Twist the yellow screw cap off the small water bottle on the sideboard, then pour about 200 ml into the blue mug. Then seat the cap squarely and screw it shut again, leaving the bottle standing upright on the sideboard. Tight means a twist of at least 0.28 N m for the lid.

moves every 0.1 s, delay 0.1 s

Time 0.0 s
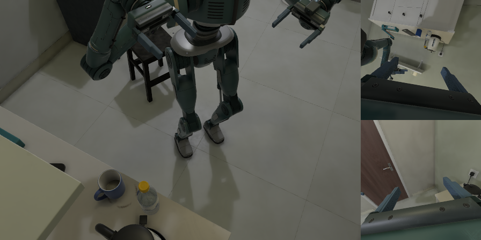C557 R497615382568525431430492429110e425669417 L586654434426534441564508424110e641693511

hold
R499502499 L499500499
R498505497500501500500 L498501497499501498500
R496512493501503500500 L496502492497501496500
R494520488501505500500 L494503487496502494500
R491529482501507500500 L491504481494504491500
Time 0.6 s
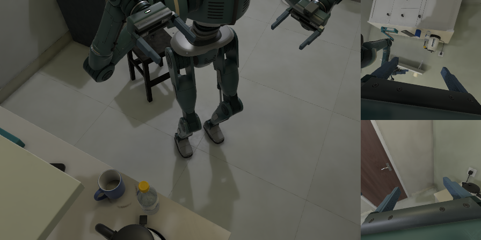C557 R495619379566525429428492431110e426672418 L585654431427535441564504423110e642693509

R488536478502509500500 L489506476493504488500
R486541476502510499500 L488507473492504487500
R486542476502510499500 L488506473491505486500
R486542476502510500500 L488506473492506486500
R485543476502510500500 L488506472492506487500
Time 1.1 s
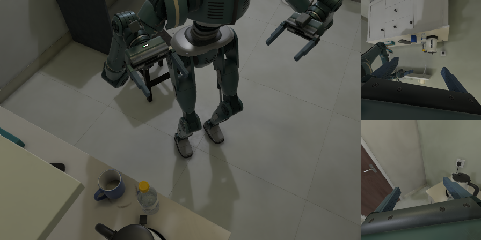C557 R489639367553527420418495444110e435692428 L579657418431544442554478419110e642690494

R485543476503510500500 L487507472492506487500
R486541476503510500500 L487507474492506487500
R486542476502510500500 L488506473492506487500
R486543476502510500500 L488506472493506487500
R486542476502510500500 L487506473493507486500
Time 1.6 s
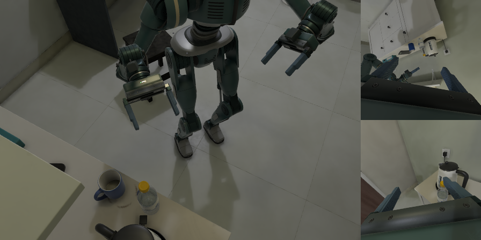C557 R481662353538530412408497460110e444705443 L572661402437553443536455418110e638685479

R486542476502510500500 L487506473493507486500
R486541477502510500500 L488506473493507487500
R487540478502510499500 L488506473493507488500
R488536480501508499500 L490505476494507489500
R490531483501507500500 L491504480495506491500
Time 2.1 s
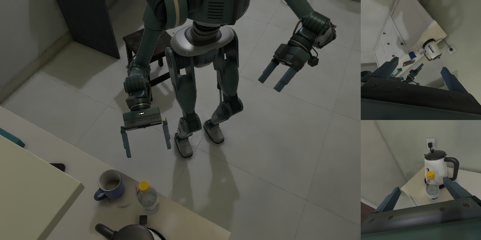C557 R473685340521533408403500477110e453711451 L565665387443561445510439422110e633678465

R493521488501505500500 L493503486497504493500
R496512494501503500500 L497502492498502496500
R498506497 L499501497
R499501499500501500500
R500499500 L500500500500500500500
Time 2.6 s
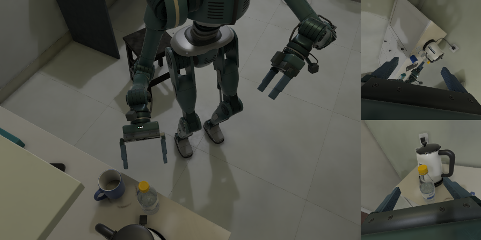C557 R470693335515534407401500484110e457713451 L563666382446564445500435424110e630675460

hold
hold
R500504498500500500494 L500500500500501499500
R500510495 L500500500499503497500
R499519489 L500501500497505493500
R499527484500500500495 L501501500496507490500e499494496
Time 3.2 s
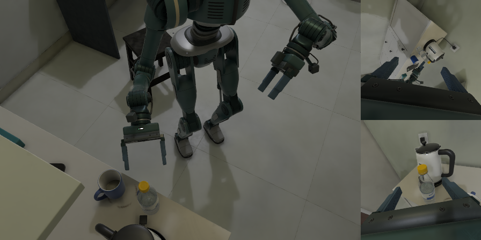C557 R470695334515534407401500484104e458713451 L563666382446565446497435424110e630674459

R499533481 L501501500496509488500
R499534480500500500495 L501501501496510488500
R499532480 L501501501495510488500
R500528481500500500495 L501502500495510487500
R501523482 L502501500495510487500
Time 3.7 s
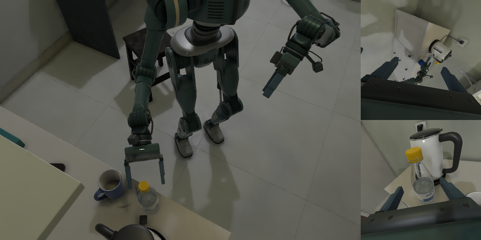C557 R470712324515534407401500484094e460713448 L563666382452571449471432433110e630669457

R502517482500500500495 L501501500496510487500
R503514484 L502501500496510488500
R502512486 L501501500496509490500
R502508490 L501500501497506493500
R501504494 L500500501498503495500
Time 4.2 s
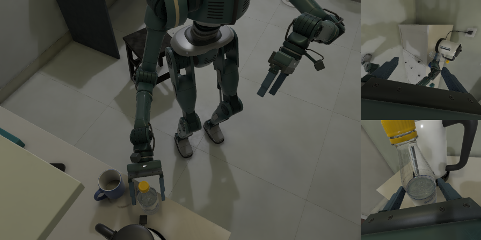C557 R470722314515534407401500484084e461712440 L564667382460578451444437446110e631663454

R501502497 L500500500
hold
hold
R500500501500500500495
hold
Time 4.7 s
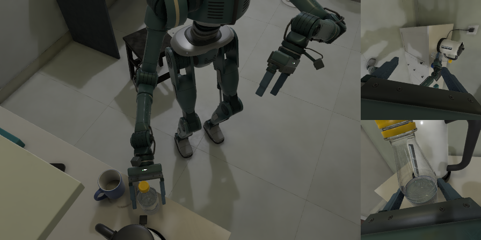C557 R471723312515534407401500485084e462711439 L564667382462579451440439449110e631662454

R500500500
R500500500500500500495
hold
R500500500500500500495
hold
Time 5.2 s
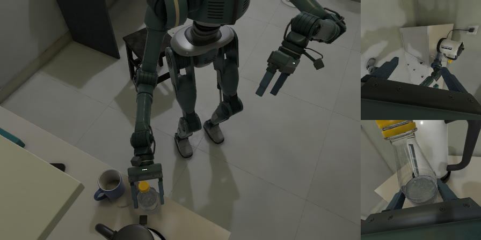C557 R471723313515534407401500485074e462711439 L564667382462579451440439449110e631662454

R500500500500500500495
hold
R500500500500500500495
hold
R500500500500500500495
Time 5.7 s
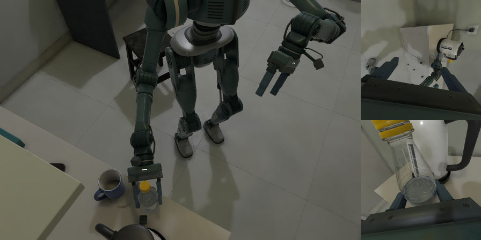C557 R471723312514534407401500485062e462711439 L564667382462579451440439449110e631662454

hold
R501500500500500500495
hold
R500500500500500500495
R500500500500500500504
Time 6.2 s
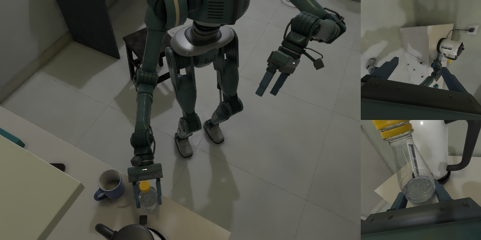C557 R471723313514534407401500485059e462711439 L564667382462579451440439449110e631662454

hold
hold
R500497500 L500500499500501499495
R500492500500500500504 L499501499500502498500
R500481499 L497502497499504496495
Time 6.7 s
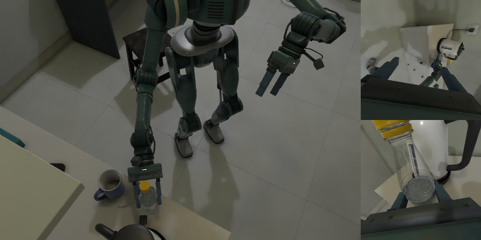C557 R471723313515534407401500485058e462711439 L564667382462579451439439449105e631662454

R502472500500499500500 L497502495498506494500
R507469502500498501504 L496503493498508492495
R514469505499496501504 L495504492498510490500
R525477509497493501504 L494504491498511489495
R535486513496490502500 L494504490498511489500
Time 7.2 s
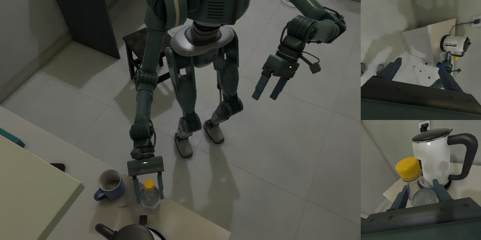C557 R474709314517533407402499481060e462711437 L562669379467582454426447459095e628659451

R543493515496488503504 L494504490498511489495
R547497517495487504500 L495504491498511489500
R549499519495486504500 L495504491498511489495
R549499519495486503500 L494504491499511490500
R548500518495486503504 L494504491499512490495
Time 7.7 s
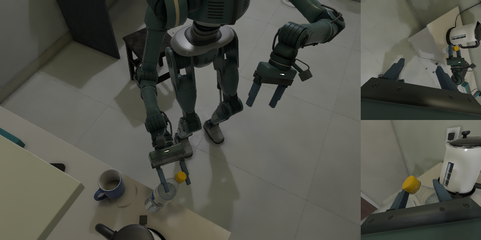C557 R498705323536528411409491461058e461712442 L559671374475587457409464479080e622653445

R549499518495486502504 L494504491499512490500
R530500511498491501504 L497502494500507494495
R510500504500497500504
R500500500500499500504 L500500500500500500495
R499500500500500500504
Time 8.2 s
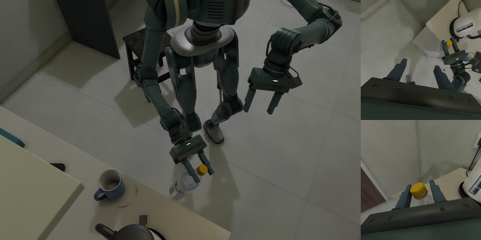C557 R516705330550524417418484445044e461712442 L556673370480590461403476494070e617649442

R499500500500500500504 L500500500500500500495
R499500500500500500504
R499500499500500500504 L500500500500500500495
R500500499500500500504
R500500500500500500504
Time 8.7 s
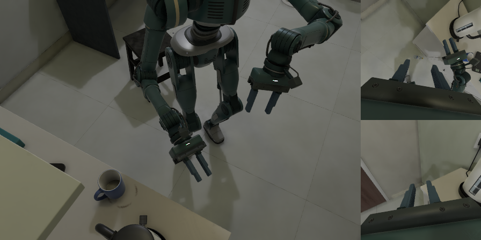C557 R516705330551524417418484445029e460712442 L556672370480590460403476494055e617649442

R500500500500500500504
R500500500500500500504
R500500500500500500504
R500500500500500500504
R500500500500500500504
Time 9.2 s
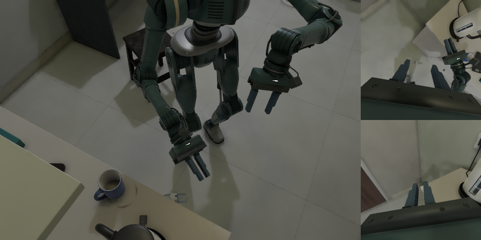C557 R516705329551524417418484445014e460712442 L556672370480590460403476494055e617649442

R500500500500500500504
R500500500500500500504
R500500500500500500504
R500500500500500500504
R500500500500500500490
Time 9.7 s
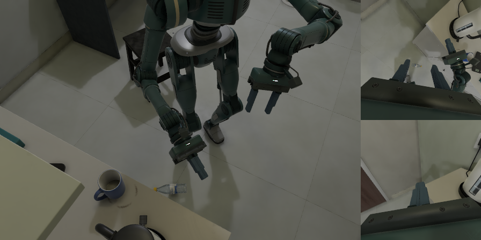C557 R516705330551524417418484445000e460712442 L556672370480590460403476494055e617649442

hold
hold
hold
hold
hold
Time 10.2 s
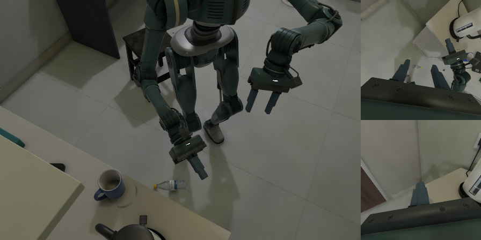C557 R516705330551524417418484445000e460712442 L556672370480590460403476494055e617649442

hold
R499502501501500499540
R497506504502499498540
R493513509505498497540
R489521514509497495540
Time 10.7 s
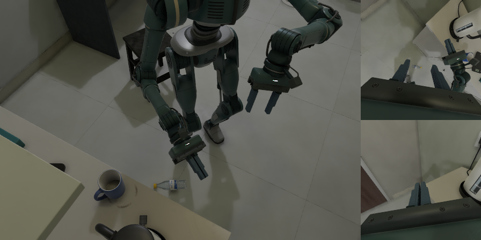C557 R515706330552524418418486444007e459712443 L556672370480590460403476494055e617649442

R485527518511497493540
R483533522514496492540
R482536524515495492540
R482537524516495492540
R482536524517495493540
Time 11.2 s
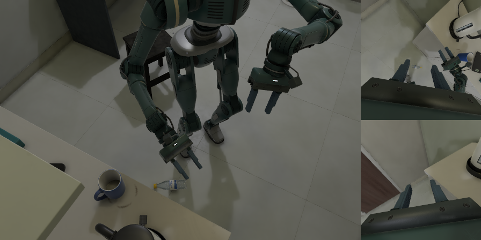C557 R507721341561535429422510438052e444707449 L556672370480590460403476494055e617649442

R483534525517495495532
R486530522516497496500
R490525518516500496500
R493518513517503496500
R496512510516506497500
